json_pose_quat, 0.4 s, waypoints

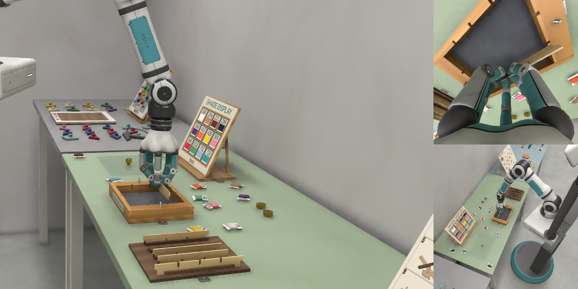R 533 67 929, -3 -1 -100, 94 33 -3, 9, tips 0 -8 146, 11 -2 147, 8 13 147, -8 13 147, -10 -2 148. Base. Camera 628 -1532 1394, 4 98 -21, 100 -3 6
{"arm": {"position": [0.533, 0.067, 0.929], "rotation": [0.007, -0.579, -0.815, 0.014], "gripper": 0.009, "thumb": [0.000, -0.008, 0.146], "index": [0.011, -0.002, 0.147], "middle": [0.008, 0.013, 0.147], "ring": [-0.008, 0.013, 0.147], "little": [-0.010, -0.002, 0.148]}, "base": [0.000, 0.000, 0.000]}

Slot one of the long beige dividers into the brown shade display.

{"arm": {"position": [0.535, 0.064, 0.917], "rotation": [-0.005, -0.579, -0.815, 0.014], "gripper": 0.000, "thumb": [0.000, -0.005, 0.144], "index": [0.008, 0.001, 0.144], "middle": [0.006, 0.008, 0.145], "ring": [-0.006, 0.008, 0.145], "little": [-0.007, 0.003, 0.145]}}
